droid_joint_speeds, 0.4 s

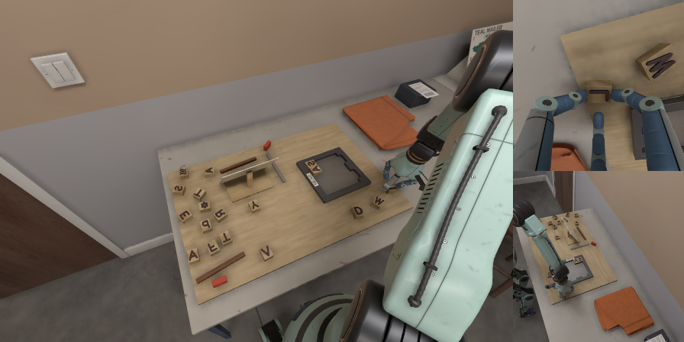R joints 57 41 100 17 33 -118, 285 -441 40, 8 -2 -100, 68 73 4, 39, tips 0 -27 147, 25 15 147, -23 13 147. Torso joints 287. Base. Camera 41 180 711, 56 -25 -79, -40 -92 0

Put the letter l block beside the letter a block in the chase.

[0.00, -0.01, 0.00, 0.00, 0.00, 0.03, 0.87, 0.000, 0.013, -0.003, -0.017, -0.012, -0.003, 0.016, -0.009, -0.005, 0.000, 0.000, 0.000, 0.000]
